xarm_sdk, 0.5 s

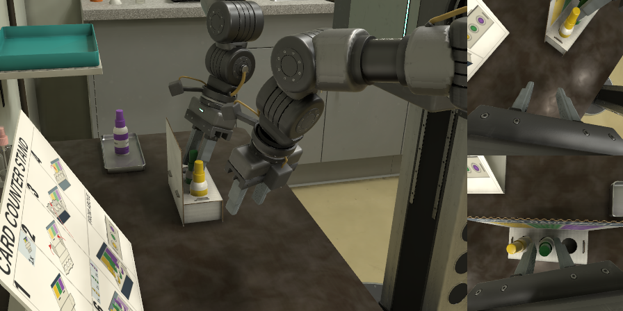R 518 -26 834, 37 4 -93, 11 -99 0, 36. L 504 190 859, 12 -39 -91, -96 -28 0, 45. Camera 860 949 1315, -37 -84 -41, -92 39 2
right.set_servo_cartesian([518.2, -25.7, 834.4, 179.9, -21.9, 6.4])
right.set_gripper_position(277)
left.set_servo_cartesian([504.1, 190.3, 858.9, -179.9, -24.2, -73.5])
left.set_gripper_position(351)

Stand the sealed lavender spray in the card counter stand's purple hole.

right.set_servo_cartesian([500.1, -38.1, 872.8, 180.0, -21.8, 6.4])
right.set_gripper_position(346)
left.set_servo_cartesian([504.2, 190.1, 858.8, -179.9, -24.2, -73.5])
